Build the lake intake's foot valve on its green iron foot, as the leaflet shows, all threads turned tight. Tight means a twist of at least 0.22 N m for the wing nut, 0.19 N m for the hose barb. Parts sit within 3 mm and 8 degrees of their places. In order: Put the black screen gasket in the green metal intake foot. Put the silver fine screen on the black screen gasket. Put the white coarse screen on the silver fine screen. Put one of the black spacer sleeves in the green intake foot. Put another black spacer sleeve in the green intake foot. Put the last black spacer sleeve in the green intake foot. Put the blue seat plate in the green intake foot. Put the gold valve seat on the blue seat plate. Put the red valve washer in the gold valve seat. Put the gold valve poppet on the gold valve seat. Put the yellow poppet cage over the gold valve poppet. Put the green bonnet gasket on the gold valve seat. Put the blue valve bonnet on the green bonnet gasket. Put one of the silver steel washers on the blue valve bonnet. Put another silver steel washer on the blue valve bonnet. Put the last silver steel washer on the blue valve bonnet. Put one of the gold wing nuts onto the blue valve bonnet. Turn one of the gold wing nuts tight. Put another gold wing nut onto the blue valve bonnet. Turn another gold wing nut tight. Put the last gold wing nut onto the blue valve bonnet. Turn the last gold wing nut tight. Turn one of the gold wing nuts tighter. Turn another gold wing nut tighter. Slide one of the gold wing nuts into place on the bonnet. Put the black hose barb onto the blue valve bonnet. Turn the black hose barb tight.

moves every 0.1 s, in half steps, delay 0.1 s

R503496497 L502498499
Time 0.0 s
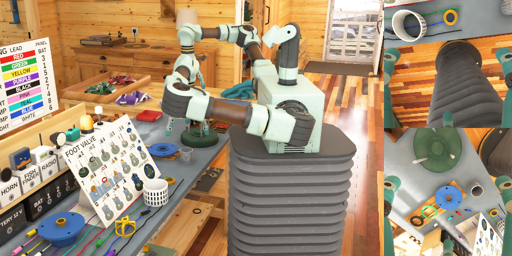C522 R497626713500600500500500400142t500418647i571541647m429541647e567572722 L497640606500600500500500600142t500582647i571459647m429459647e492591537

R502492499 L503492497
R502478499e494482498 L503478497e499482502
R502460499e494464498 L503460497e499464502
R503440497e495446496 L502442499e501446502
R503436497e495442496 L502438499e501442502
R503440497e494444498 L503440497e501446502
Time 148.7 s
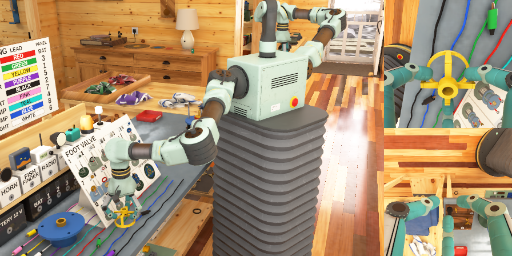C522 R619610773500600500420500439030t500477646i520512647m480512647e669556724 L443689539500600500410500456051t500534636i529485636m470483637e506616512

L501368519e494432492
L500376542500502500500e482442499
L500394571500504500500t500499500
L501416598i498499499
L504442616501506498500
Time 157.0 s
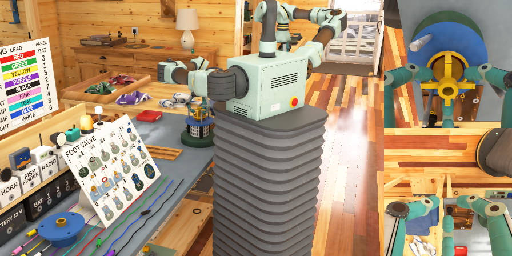C522 R620610773500600500420500439030t500477646i520512647m480512647e670556724 L512668735499600499401499485050t500534637i528485636m470483636e477602674

L499512496
L499512496
L499512498
L501510498
L501510498
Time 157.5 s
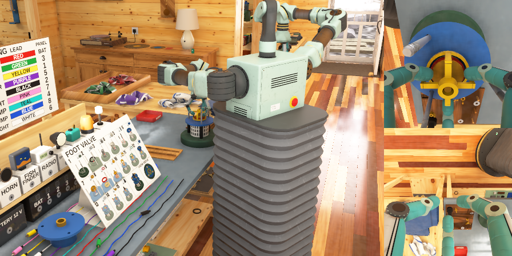C522 R620610773500600500420500439030t500477646i520512647m480512647e670556724 L512672735499600499401499485050t500534637i528485636m470483636e477604674

L499508496
L499504496
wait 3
Lt500499499i499499500
L499494498t500504502i505496504m497498503
L499480498t500519509i516490509m487493508
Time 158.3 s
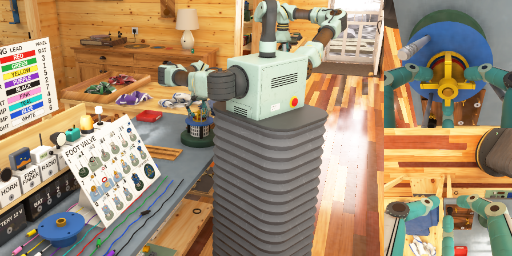C522 R620610773500600500420500439030t500477646i520512647m480512647e670556724 L512673735499600499401499485050t500533636i528485636m470483636e477605674

L499462498t500526510i520487509m477487510
L501430496t500523507i522487507
L499402496t500512502i514492503m486492503
L492384493500502500500
L476386489500504500500t500502500
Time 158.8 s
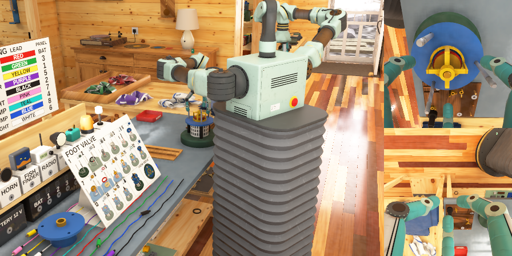C522 R620610773500600500420500439030t500477646i520512647m480512647e670556724 L512661735499600500401499485106t500561647i553469647m447470647e476599674

L448412479500510500500t500502500
L422444469498516499500
L397484460498520499500
L388514457499522498500
L384536456501522498500
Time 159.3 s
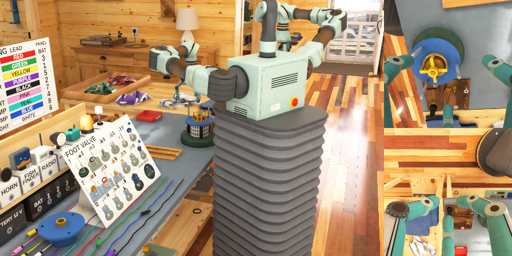C522 R620610773500600500421500439030t500477646i520512647m480512647e670556724 L498647730499600499400499495109t500563647i554469647m446469647e469587668

L384546456500522500500
L386548456500522500500
L386550456500520500500
L386548456500520500500
L386550456500520500500
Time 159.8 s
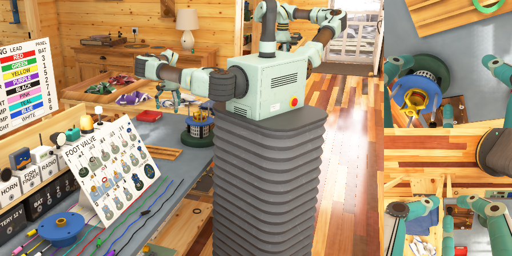C522 R620610773500600500420500439030t500477646i520512647m480512647e670556724 L471659720500600499401500512109t500563647i554469647m446469647e454593652

L386550456500522500500
L386550456502522501500
L387552459502522501500
L389558459502520501500
L397568461500518500500
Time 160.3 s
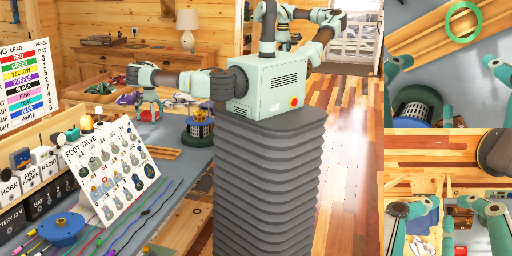C522 R620610773500600500420500439030t500477646i520512647m480512647e670556724 L449669713500600500404500526109t500563647i554469647m446469647e448597644

L407582462500516500500
L427590470500514500500
L446594478502512501500
L467584486
L484568491
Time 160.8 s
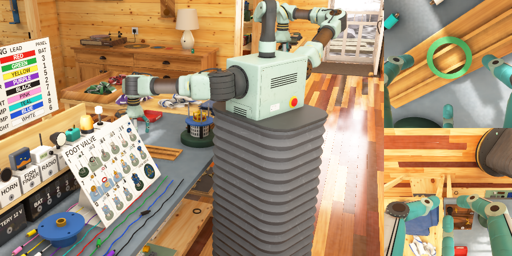C522 R619610773500600500420500439030t500477646i520512647m480512647e670556724 L432687707501600500407501537109t500563647i554469647m446469647e447608640

L495546494
L499528496
hold
L501504496
hold
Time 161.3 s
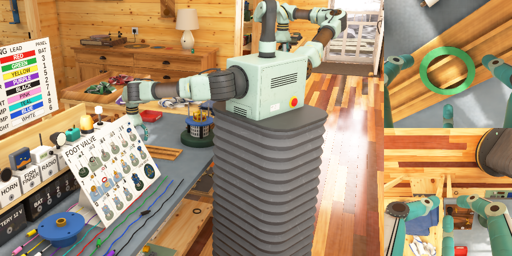C522 R620610773500600500420500439030t500477646i520512647m480512647e670556724 L430696706500600500407500538109t500563647i554469647m446469647e448614641

hold
hold
L501510496
L503520497
L503524497
L501518498
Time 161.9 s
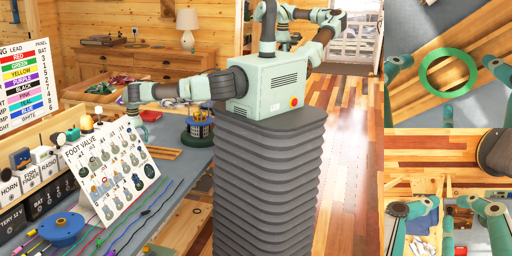C522 R620610773500600500420500439030t500477646i520512647m480512647e670556724 L431698706500600500407500538109t500563647i554469647m446469647e449615642

L501512498
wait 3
L501496496
hold
Lt500491500i493504500m507504500
Lt500497500i497501500m502501500
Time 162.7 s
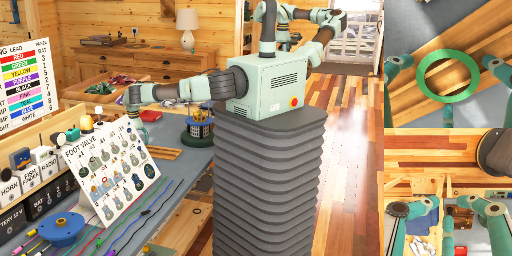C522 R620610773500600500420500439030t500477646i520512647m480512647e670556724 L431701706500600500407500537109t500563647i554469647m446469647e450617642

Lt500494500i493504500m507504500
Lt500497500
Lt500493500i496503500
Lt500499500i496502500m504502500
Lt500503500i499501500m501500500
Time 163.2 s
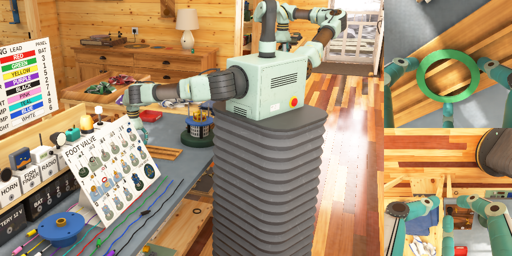C522 R620610773500600500420500439030t500477646i520512647m480512647e670556724 L431701706500600500407500537093t500554647i547472647m453473647e450617642

Lt500501500i494504500m506503500
Lt500495500i490506500m509505500
hold
L501492496t500492500i490505499m510505499
L501484496
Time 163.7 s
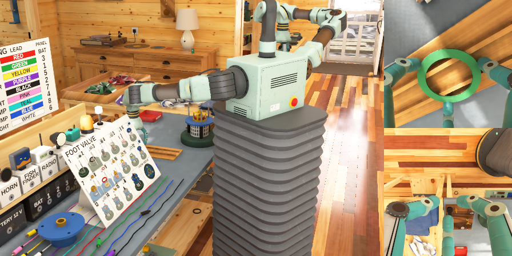C522 R620610773500600500420500439030t500477646i520512647m480512647e670556724 L431701706500600500407500537091t500556647i545474647m455474647e450617642

L501464498
L504444499
L516420503500504500500
L535400508500508500500
L560392515500512500500
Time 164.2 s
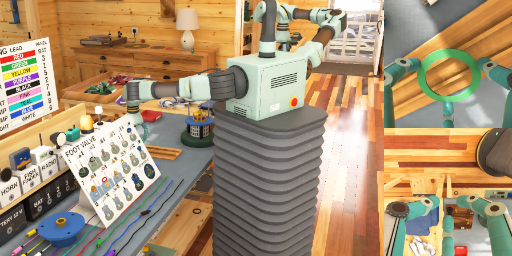C522 R619610773500600500420500439030t500477646i520512647m480512647e670556724 L432691707500600500408500538090t500556647i545474647m455474647e447609640

L581398524500514500500
L596412528498518499500
L608426531498520499500
L615436534498522499500
L617442536500522500500
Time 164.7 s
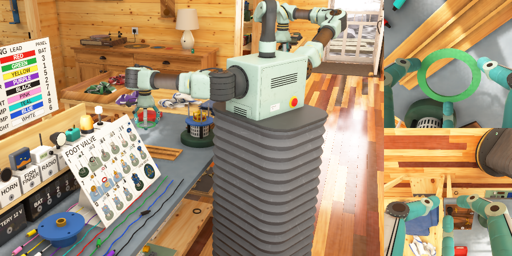C522 R620610773500600500420500439030t500477646i520512647m480512647e670556724 L451671713500600500413500549090t500556647i545474647m455474647e448598644

L618444537501522498500
L618444537501522498500
L619444535501524498500
L619444535500524500500
L619446535500522500500
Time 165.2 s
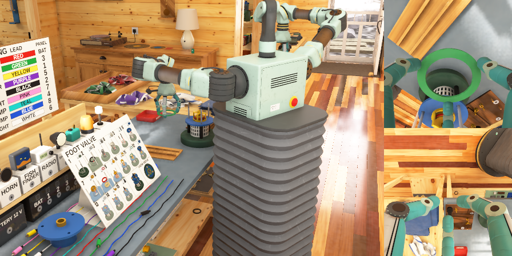C522 R620610773500600500421500439030t500477646i520512647m480512647e670556724 L473661721500600500421500562090t500556647i545474647m455474647e454592653

L618446537500522500500
L618456537501522498500
L620468537501524498500
L609498532501522498500
L590532526500518500500e561532553
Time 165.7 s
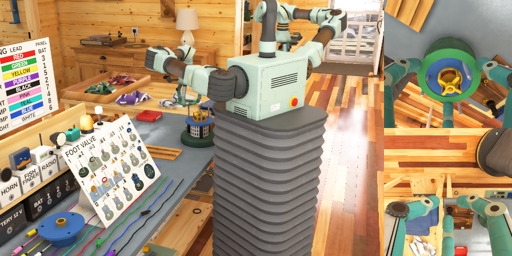C522 R620610773500600500420500439030t500477646i520512647m480512647e670556724 L499651729500600500433500574090t500556647i545474647m455474647e467585666

L560558515
L533566508500506500500
L512554501i491506499
L502538499
L501522496
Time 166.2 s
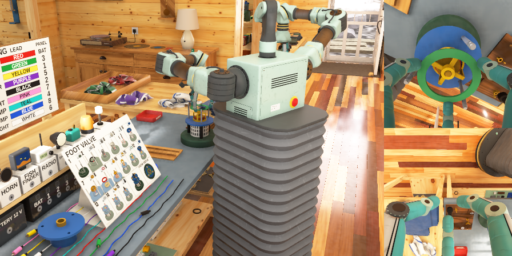C522 R620610773500600500421500439030t500477646i520512647m480512647e670556724 L512661734500600499440500580090t500556647i545474647m455474647e475593674

hold
hold
hold
L499498496
hold
hold
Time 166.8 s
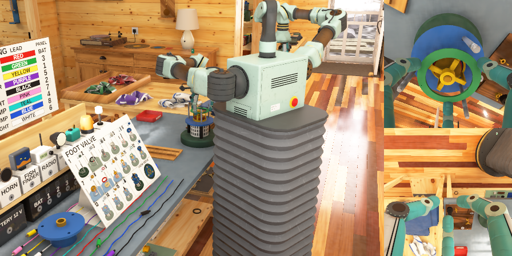C522 R620610773500600500420500439030t500477646i520512647m480512647e670556724 L512664733500600500440500580090t500556647i546475647m455474647e475595674

L500500494
L500502494
L500504494
L499506496
L499508496
L499508496
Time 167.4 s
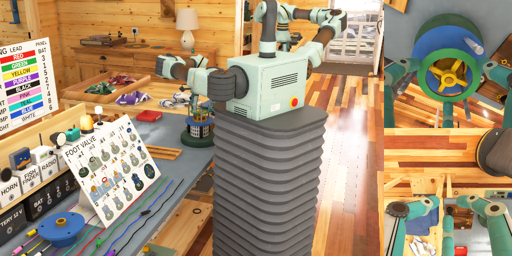C522 R620610773500600500420500439030t500477646i520512647m480512647e670556724 L512665733500600500440500580090t500556647i546475647m455474647e475596673

L499508496
L499506498
L499504498
hold
hold
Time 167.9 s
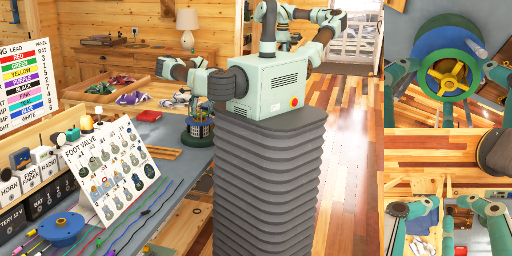C522 R620610773500600500420500439030t500477646i520512647m480512647e670556724 L512668733500600500440500580090t500556647i546475647m455474647e475597674

hold
L501508496
L501518496
L501528496
L499532496
L499526496
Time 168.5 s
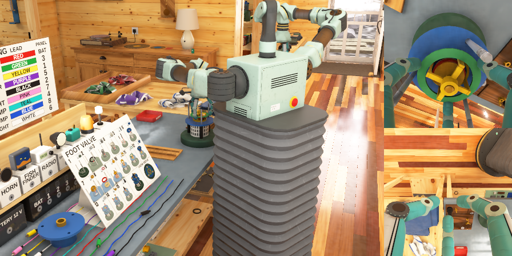C522 R620610773500600500420500439030t500477646i520512647m480512647e670556724 L512671733500600500440500580090t500556647i546475647m455474647e475600674

L499518496
hold
hold
hold
Lt500495500i492504500m507504500
L499494498t500498500i497501500m502501500
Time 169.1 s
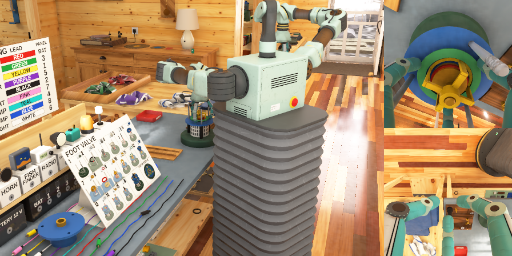C522 R620610773500600500420500439030t500477646i520512647m480512647e670556724 L512675733500600500440500580090t500556647i546475647m455474647e475602674

L499480498t500501500i501500500m499500500
L499458498t500502500i502499500m498499500
L501424496t500504500i503499500m497498500
L499396496t500504500i504498500m497498500
L497374489t500511500i511493500m489493500
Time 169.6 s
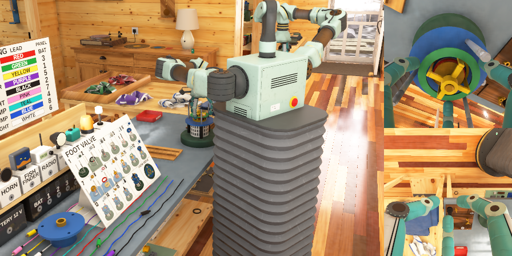C522 R620610773500600500420500439030t500477646i520512647m480512647e670556724 L512664733500600500440500580097t500560647i549473647m452473647e475595673

L488368476500502500500t500516500i517489500m482490500
L475380451500504500500t500519500i519488500m481489500
L459400426500506500500i514491500m485491500
L445430403500506500500m492495499
L435454387498508499500t500503500i502499500
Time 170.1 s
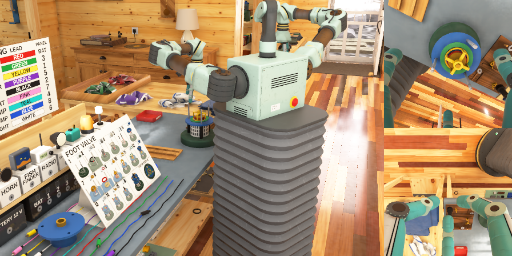C522 R620610773500600500421500439030t500477646i520512647m480512647e670556724 L506641722500600500442499581142t500581647i571459647m429459647e466578664

L431474380498508499500t500501500
L431484378498508499500e420498397
L431488378500508500500
L431488378500508500500
L431490378498510499500
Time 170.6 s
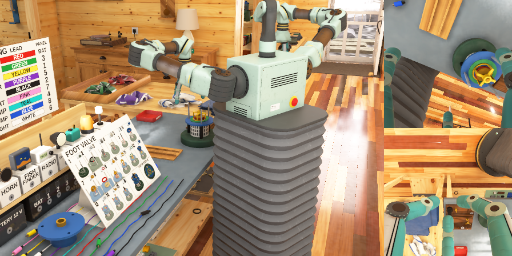C522 R620610773500600500420500439030t500477646i520512647m480512647e670556724 L492638700500600501446499584142t500582647i571459647m429459646e452577645

L432490376498510499500
L432490376498510499500
L430490375498508499500
L431490378498508499500
L431488378500508500500
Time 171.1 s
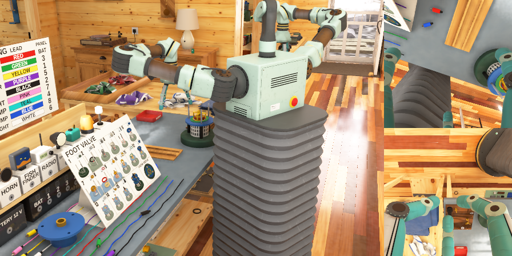C522 R620610773500600500420500439030t500477646i520512647m480512647e670556724 L478636674500600500452500588142t500582647i571459647m429459646e440576617

L431490378500508500500
L431490378500508500500
L431490378498510499500
L431490378498510501500
L431490378498508501500
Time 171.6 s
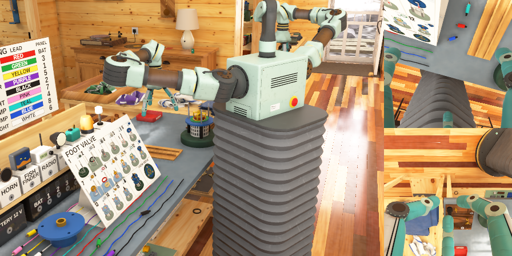C522 R620610773500600500420500439030t500477646i520512647m480512647e670556724 L463634648500600501458500591142t500582647i571459647m429459646e439579585

L431490378500508500500
L433490378500508500500
L436490385500508500500
L455492418498506501500
hold
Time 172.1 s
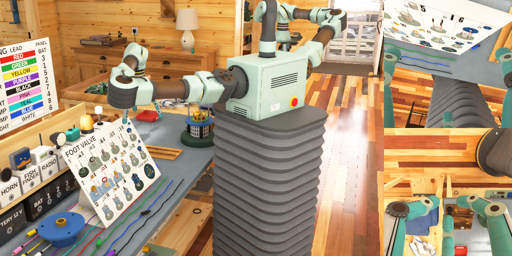C522 R619610773500600500420500439030t500477646i520512647m480512647e670556724 L448632621500600501464499593142t500582647i571459647m429459646e448591553

L493496488498502501500
hold
hold
hold
hold
